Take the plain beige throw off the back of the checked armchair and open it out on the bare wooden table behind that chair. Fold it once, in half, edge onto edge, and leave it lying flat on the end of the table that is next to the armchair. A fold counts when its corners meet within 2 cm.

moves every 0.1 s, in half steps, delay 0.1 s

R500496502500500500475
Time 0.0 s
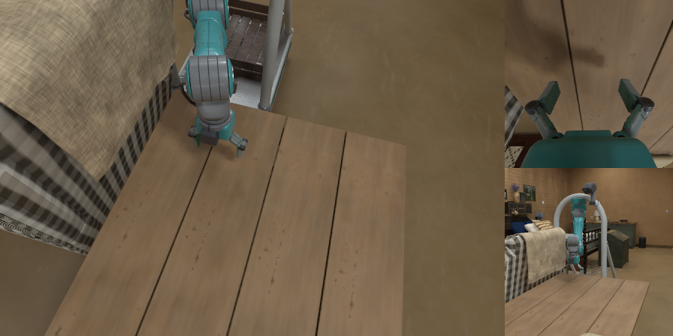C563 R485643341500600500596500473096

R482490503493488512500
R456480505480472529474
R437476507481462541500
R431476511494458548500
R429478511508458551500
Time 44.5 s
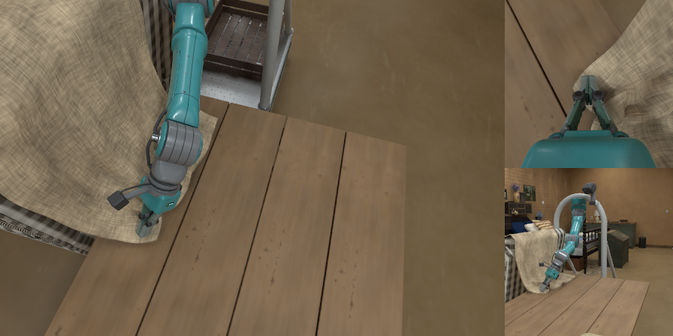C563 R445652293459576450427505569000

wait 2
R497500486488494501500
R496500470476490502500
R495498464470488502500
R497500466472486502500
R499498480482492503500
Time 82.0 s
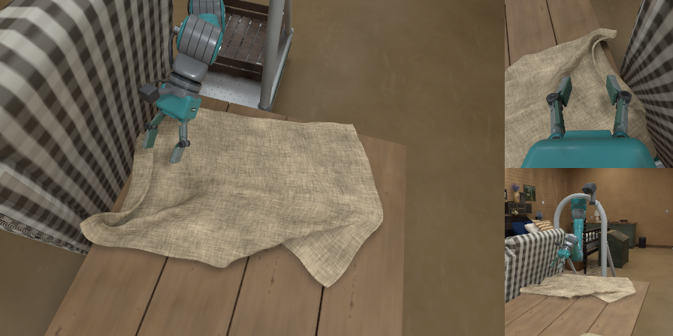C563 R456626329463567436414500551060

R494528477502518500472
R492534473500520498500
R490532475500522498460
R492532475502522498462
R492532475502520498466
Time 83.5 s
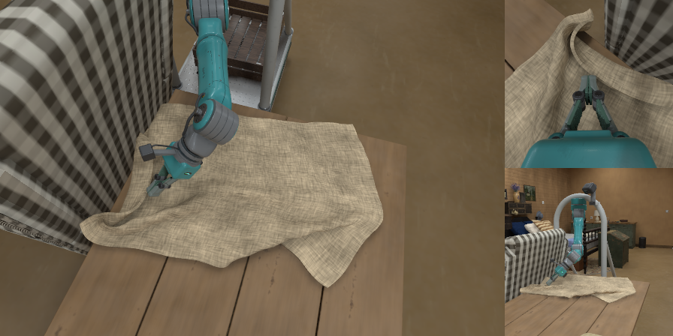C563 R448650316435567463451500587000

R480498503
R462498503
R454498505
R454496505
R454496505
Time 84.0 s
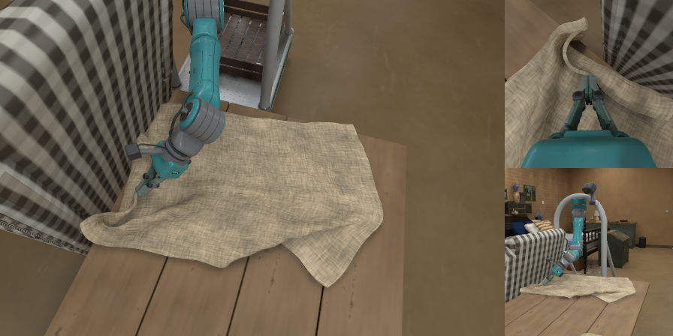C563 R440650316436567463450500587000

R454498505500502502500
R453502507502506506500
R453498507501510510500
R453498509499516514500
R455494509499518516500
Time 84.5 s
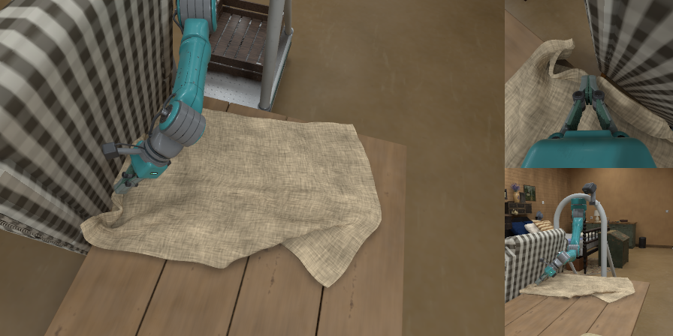C563 R427650317430564467456497590000

R477478508497506510500
R499462512496492504500
R513450515494482500500
R523444514494476498500
R537446517498472496500
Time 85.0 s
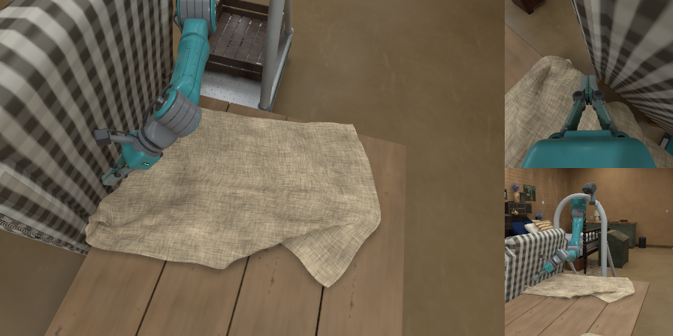C563 R425642320428559462452498588000

R549452522500472494500
R560458527505472492500
R566460529509472493500
R568460529509472493500
R568460529509470493500
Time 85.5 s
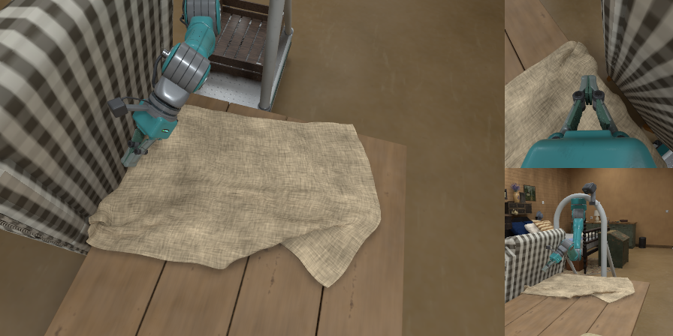C563 R440630326445564447430499572000

R570460529509470491500
R564464527509474491500
R539478517504484494500
R514490505502494498500
hold
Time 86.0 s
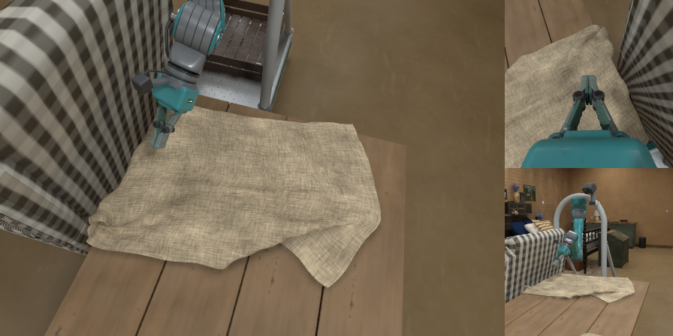C563 R455622332461570441417500555000

hold
hold
hold
hold
R500498502
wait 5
R537498513498492500500
R577500522496482500500
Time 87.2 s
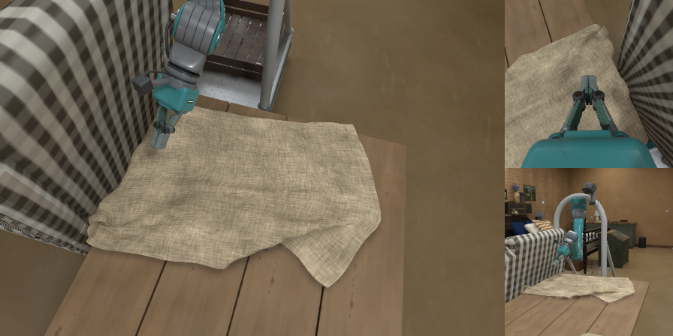C563 R456622332461571441416500555000

R592502527496480498500
R592504527496480498500
R590506525496480498500
R590508525498480498500
R590508525500478498500
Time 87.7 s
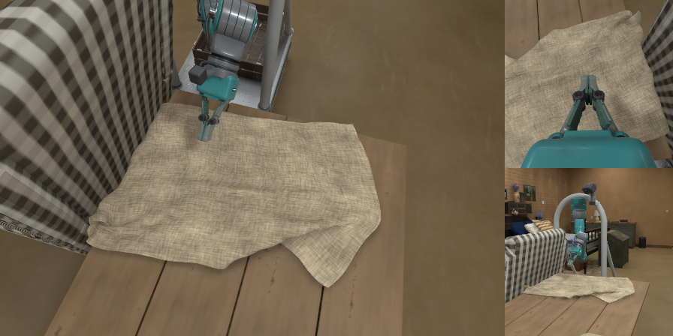C563 R481624339474569432408503538000

R590508527500478500500
R588510527500480500500
R588512527502480498500
R588516527502480498500
R588516527502480500500
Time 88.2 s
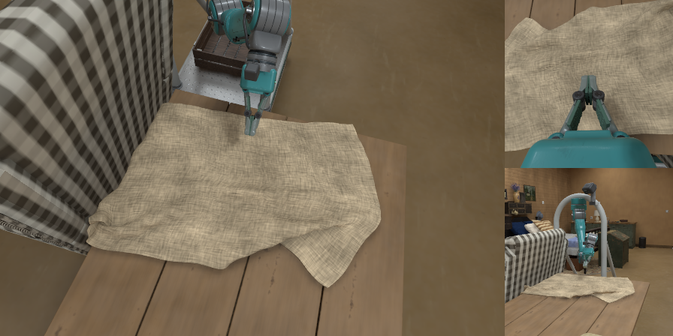C563 R506628345488570429402503519000

R588516525504480500500
R588518525504480500500
R588520527504480500500
R586522526506480500500
R586522526506480500500
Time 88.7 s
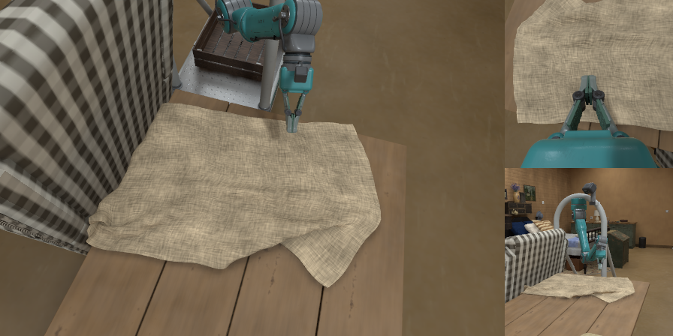C563 R531634352501572431400502501000

R586524526506480500500
R584524526506480500500
R584526526508482503500
R580528526508484503500
R570528523508484503500
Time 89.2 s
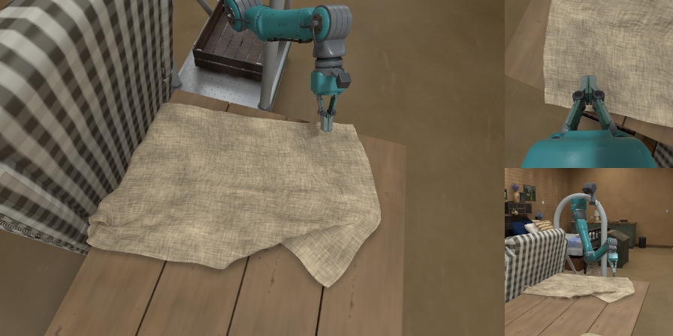C563 R555641358511577437401500483000

R545528515504488500500
R521528508502494500500
R506532504
R500528502
R498516502
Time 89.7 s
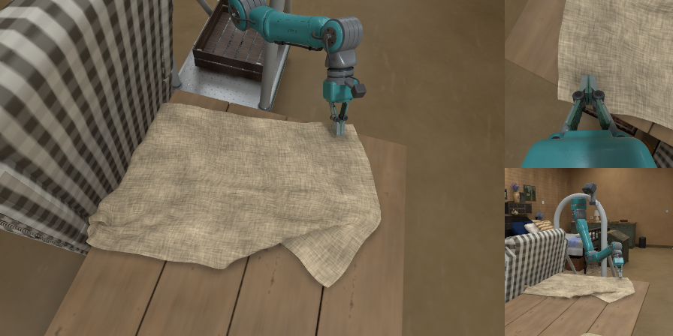C563 R564650361514579440403500476000

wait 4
R498498502
hold
hold
R515498491
R533498482500498500500
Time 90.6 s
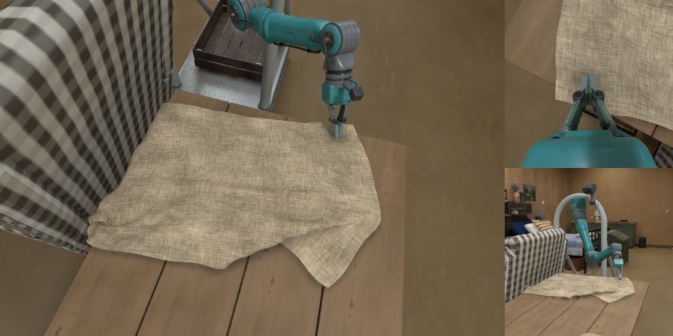C563 R563652361514579440403500476000

R542498479500496500500
R542498479500496500500
R544498479500496498500
R544496479500496498500
R540498479
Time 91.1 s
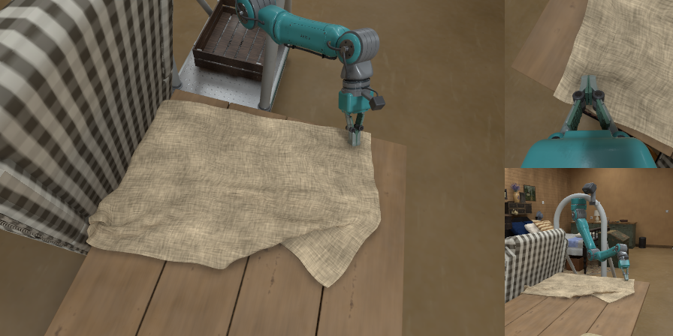C563 R575652354516579441404500473000

R540498477498496500500
R540496477
R540496477
R542498479500496498500
R538496481
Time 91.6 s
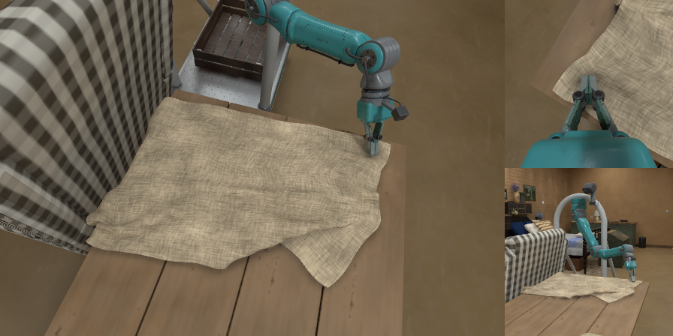C563 R586652347517579441404500471000

R521496488
hold
hold
hold
hold
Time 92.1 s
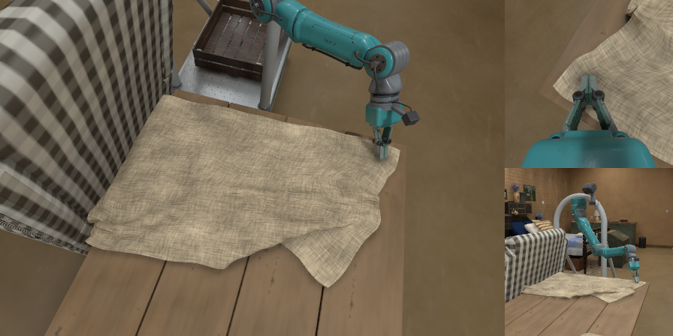C563 R591652345519579441405500470000

hold
R500496502
hold
hold
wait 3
R502474502
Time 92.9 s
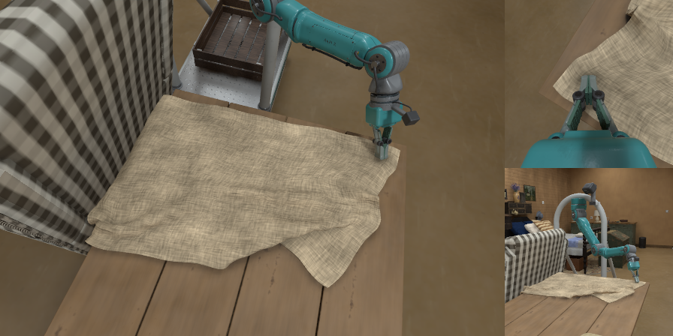C563 R591652345519579441405500470000

R508452503502498500540
R520450503506496500540
R532466506512494503540
R546488507521492508540
R548504508527492512540
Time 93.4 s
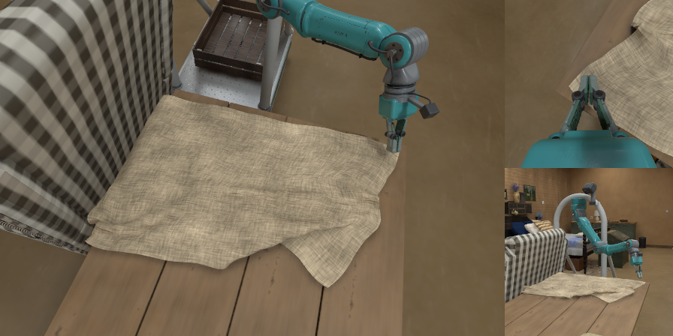C563 R596644346519583448406501467006

R529504508519494509540
R508498507506498502527
hold
hold
R500496502
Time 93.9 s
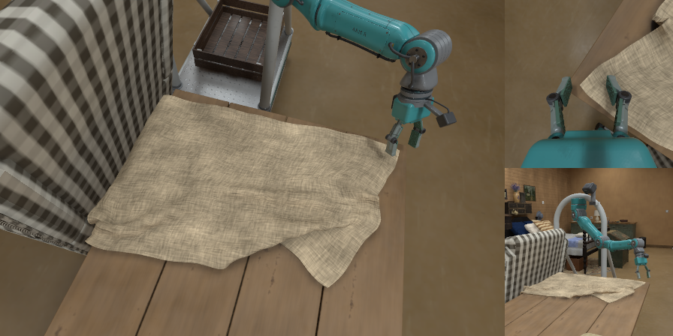C563 R602645346516589458407500464060

hold
R500496502
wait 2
R509518509
R517540511
R513540509
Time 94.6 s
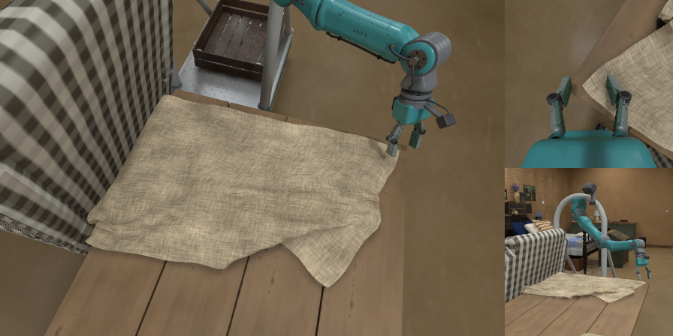C563 R604648347517589458407500464060

R502524504
R498510504
hold
hold
R498502504502500500490
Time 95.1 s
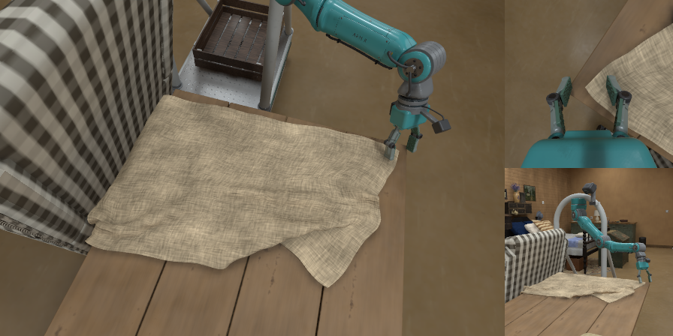C563 R605653348516589457407500464060

hold
hold
hold
hold
hold
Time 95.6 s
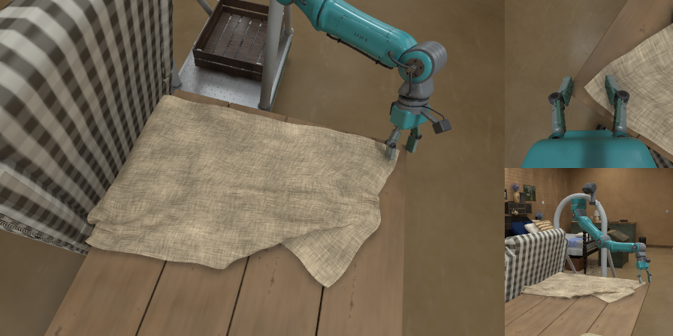C563 R605652348516589457407499464051

R498504504500500498490
R494504504
R490504501502500498487
R488502501
R488502501502500500490
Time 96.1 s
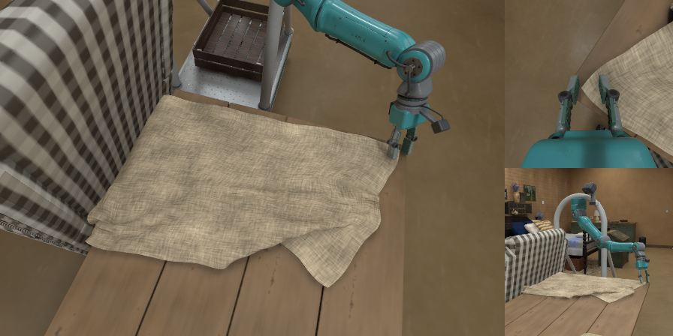C563 R603652347516589457407500464031

R486502501500500500490
R486502501500500498490
R486500501500500498490
R488500501502500500493
R488500499
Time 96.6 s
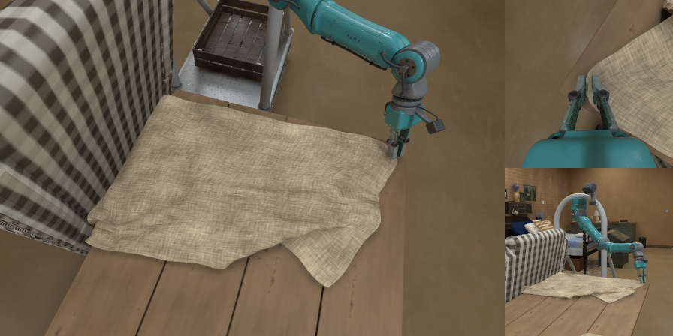C563 R601652347517589457407500464010

R490498499500500500495
R488498501
R490498501
hold
hold
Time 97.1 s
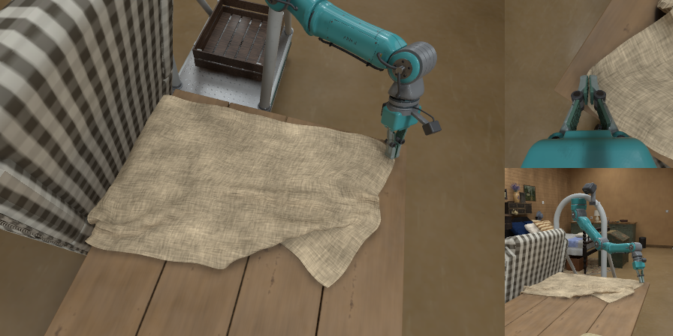C563 R598652346517589457407500464002

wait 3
R478472500492502493500
R460446501485506489500
R452434502481510487500
R454430503481510487500
R452430502481510487500
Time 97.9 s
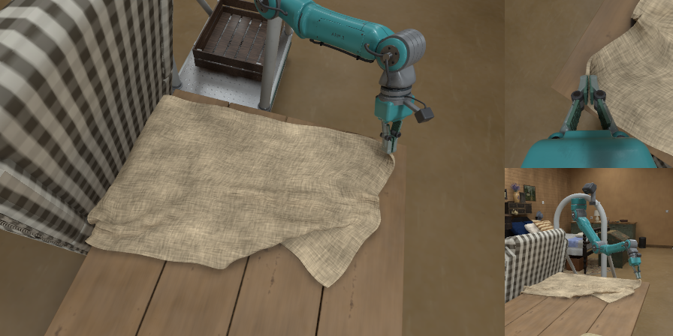C563 R591643346520584449406503467002

R450430502481510487500
R444428502483512487500
R440426502485514489500
R436424503487514489500
R433422505487514491500
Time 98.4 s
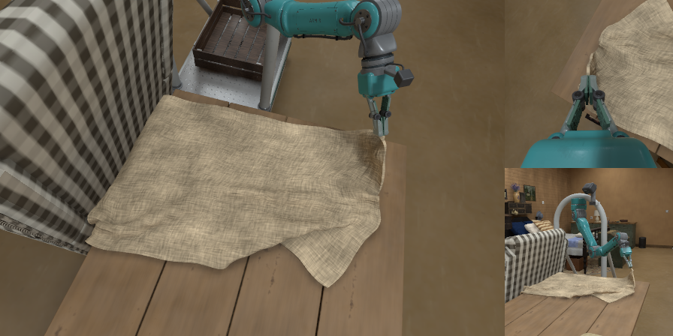C563 R577624346524571434403511476000

R431422505487514491500
R445438506491512491500
R472468504
R494490502498502500500
R500498502
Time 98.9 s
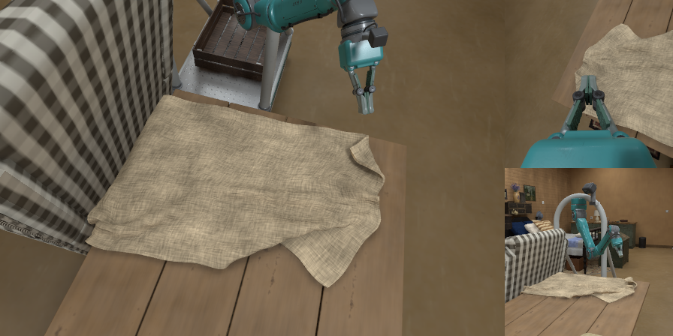C563 R563608347522563426403516485000

hold
hold
R500496502
R504506500504498502540
R514534495511492509540
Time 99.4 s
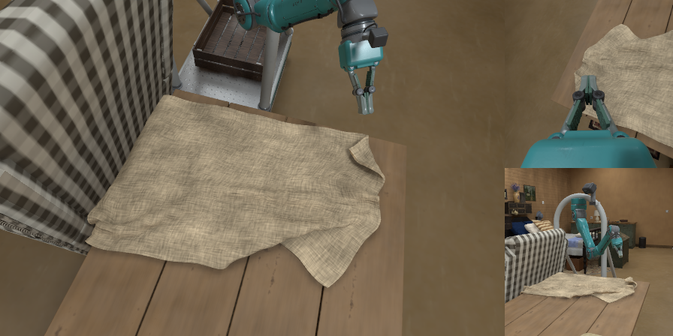C563 R563609347522563426402516485000

R525558492519488513540
R529566490523486516540
R529566490523486518540
R527564490525486518540
R527564490527486516540
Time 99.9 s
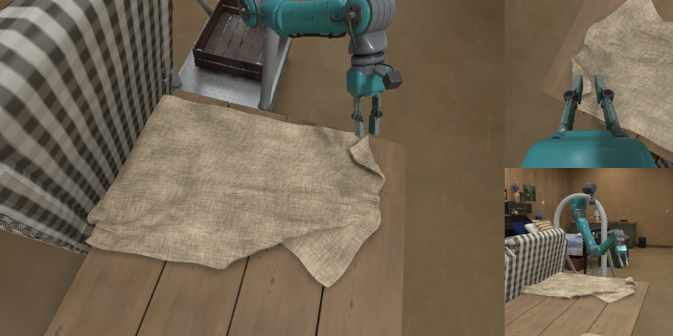C563 R570626344519579442403506476031

R527564492531486516529
R523552494527488516500
R512524499513492509500
hold
hold
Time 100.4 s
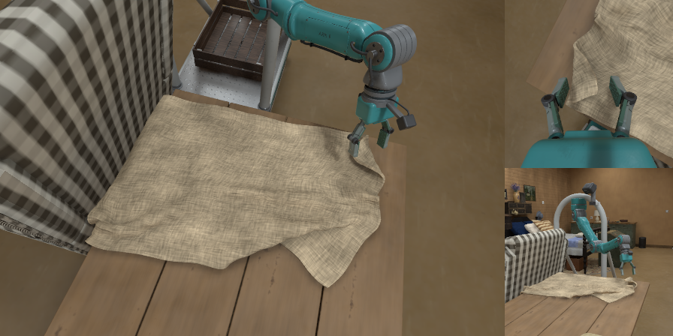C563 R576639342513591461406499467070

R498496502
R494500506498508498500
R487510513496530498500
R480520521496546500500
R480526521494546500500
R485532517494536500500
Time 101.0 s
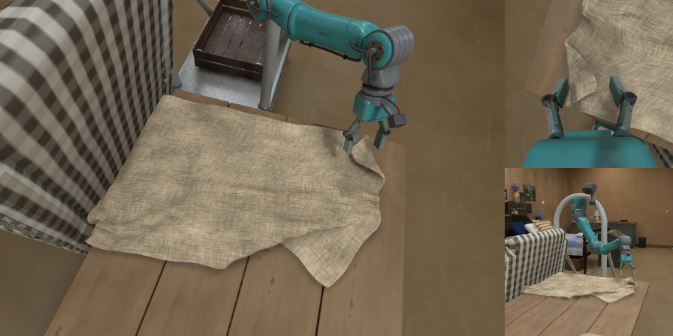C563 R573642344506590457401500486070

R493538510498518500500
R496540504500506500497
R498530502
R500516504500500500487
hold
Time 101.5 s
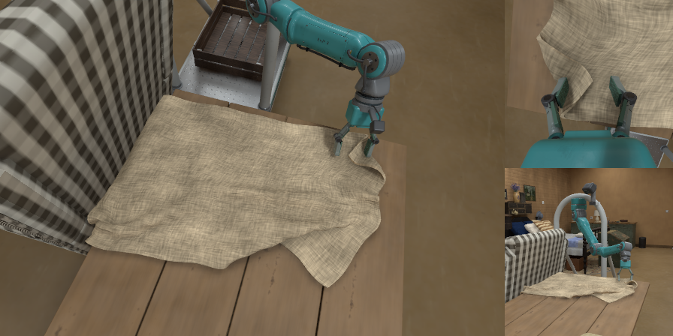C563 R571652346499589455400500503070

R502500502500498500481
R506502502
R508500505500500502490
R510500505500500502490
R512500505500500502490
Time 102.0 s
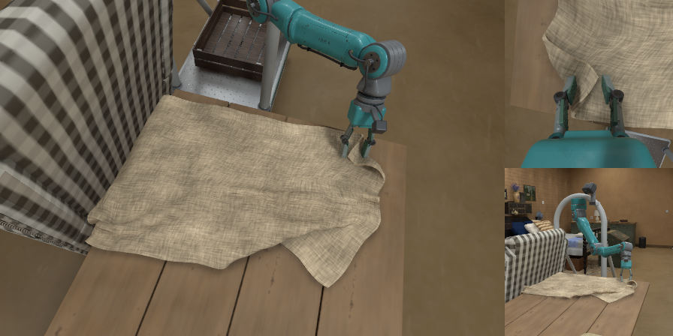C563 R573652346500589454400501502041

R514500505500500502490
R514500505500498502490
R512498505502498500490
R512498503502500500490
R512498503500500500492
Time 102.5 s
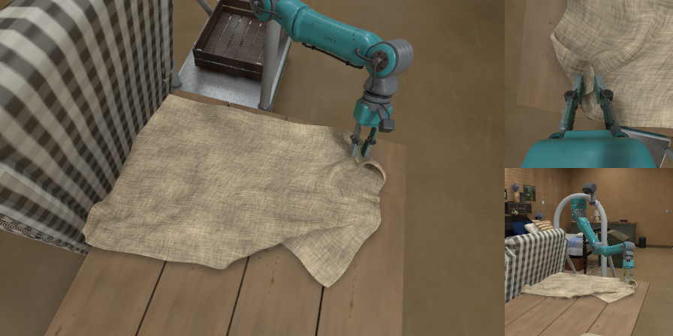C563 R576651346499589454400500502017

R510498505500500500494
R508498505
R508498503
hold
hold
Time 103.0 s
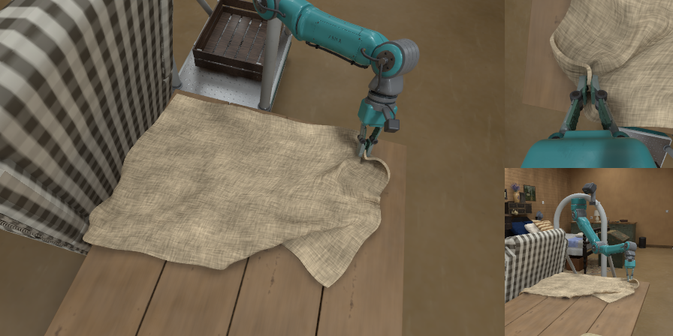C563 R579651346499589455400500503005

hold
hold
hold
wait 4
R492478503
R484458503
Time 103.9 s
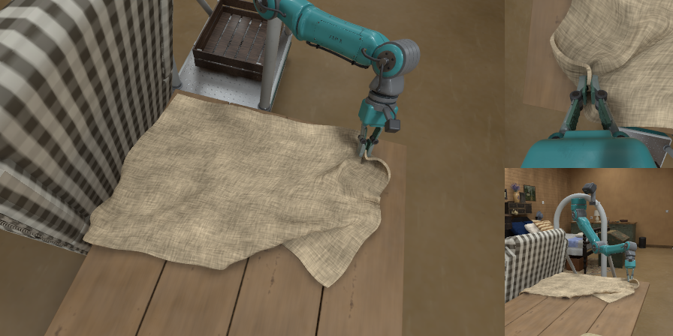C563 R579651346499589455400500503005

R480450501
R480450501
R482450501
R482454501
R488470501
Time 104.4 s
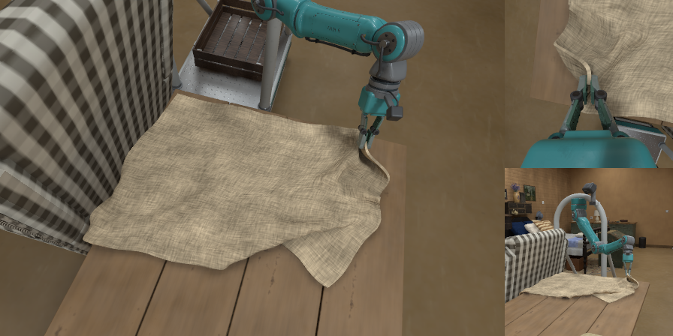C563 R575640346499589455400500502004

hold
hold
hold
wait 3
R480472503492504495500
R460446503485506491500
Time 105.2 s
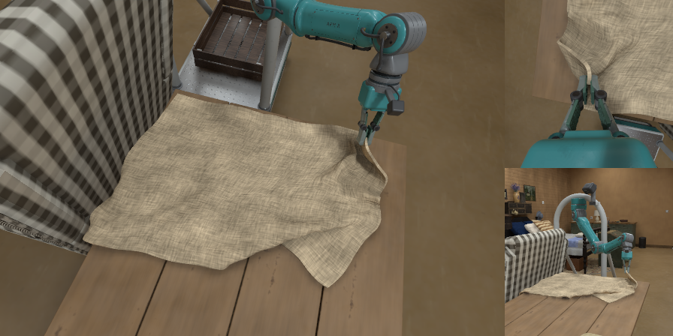C563 R573636346499589455400500503004

R450438502483508489500
R448440500485510491500
R444438502485510491500
R442436504485510491500
R436434503485512491500
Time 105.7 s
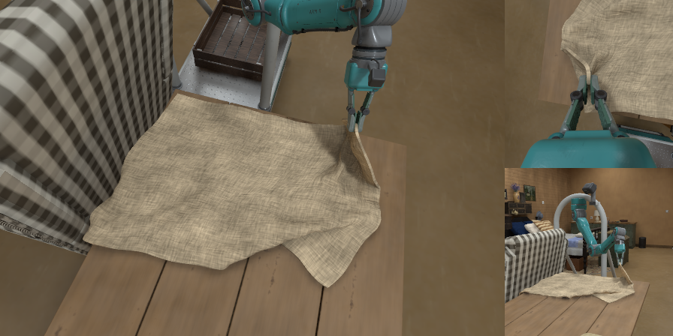C563 R561621346503582442401510509004

R431434505485514491500
R429434507485514491500
R427436507485514491500
R423444510486516493500
R417450512488518493500
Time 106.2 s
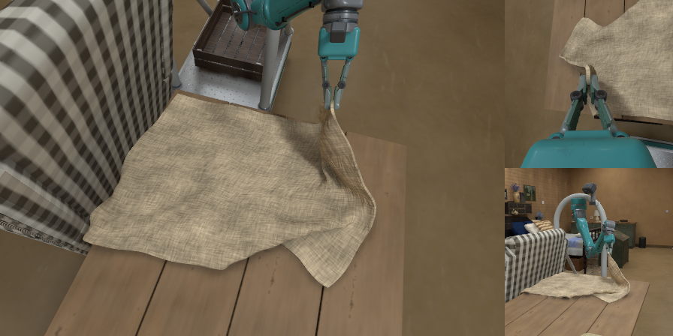C563 R542604347503572431404521519004

R415456516490518493500
R412462518490518495500
R412470520492518495500
R412480520494518496500
R412494524498518498500
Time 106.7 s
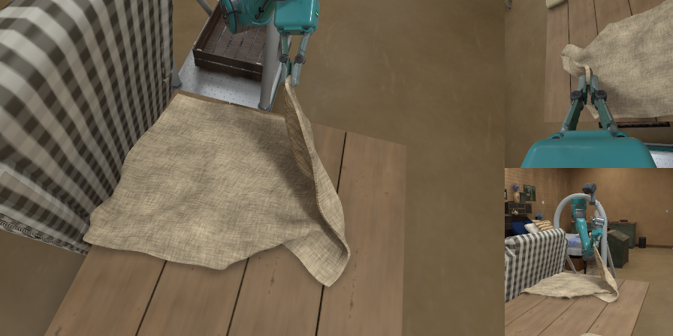C563 R519593351495565424410529532004

R414508528500520498500
R414522530502520500500
R416530530504520500500
R420536530508518501500
R424540530508518501500
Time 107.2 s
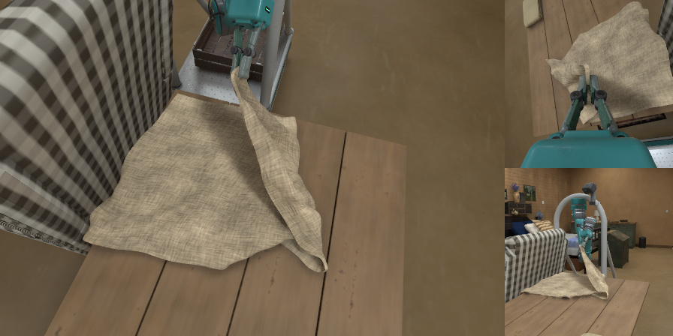C563 R495597358483566427417531547004

R430546531510518503500
R438554531512516503500
R444558530514514503500
R448560530514514503500
R448560530514514503500
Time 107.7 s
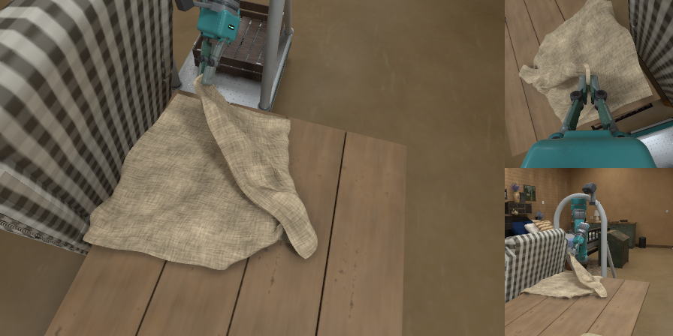C563 R476611366472572437425524562004

R450560530516512501500
R456558527516512501500
R462554525514510503500
R466550524514508503500
R470546520512508503500
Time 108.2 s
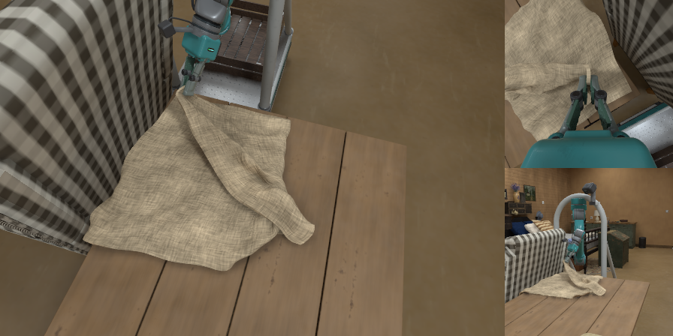C563 R464628373464579451432513572004

R475546518512508503500
R474546520514508501500
R474544520514506501500
R479542518512506503500
R487524513
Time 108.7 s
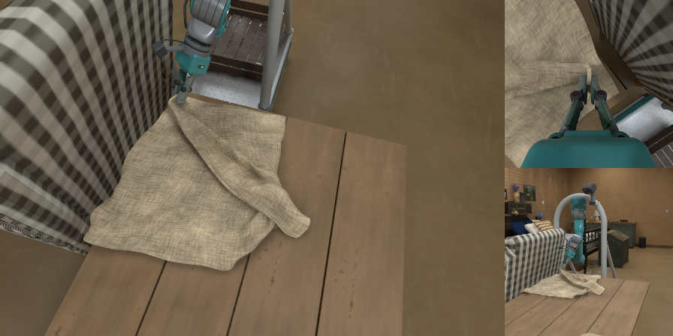C563 R457640378460584463437504577004

R496506506502502500500
hold
hold
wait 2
R500498504
R501504512
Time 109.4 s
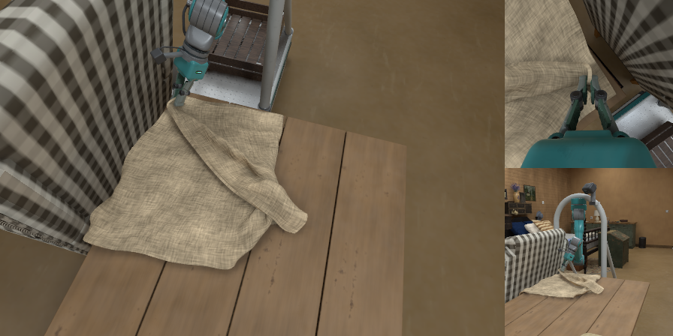C563 R455645380458585467439500579004

R504512522
R504516526
R504516526500500500506
R505512520
R503510516502500500521
